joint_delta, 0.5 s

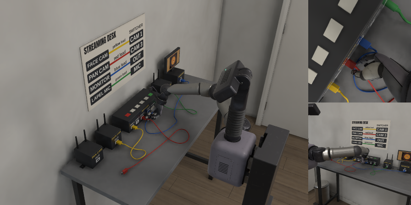R joints 103 54 63 70 -54 -60 111, 605 -234 37, 32 84 -44, -4 -45 -89, 4, tips 18 33 105, 18 67 106, 4 34 54, -8 32 49. Torso joints 758. Base. Camera -186 1049 1164, 42 -72 -56, -86 -51 0

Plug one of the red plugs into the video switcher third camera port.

R612565462633325443567500t500499500i500500500m500500500r500500500 B500500500
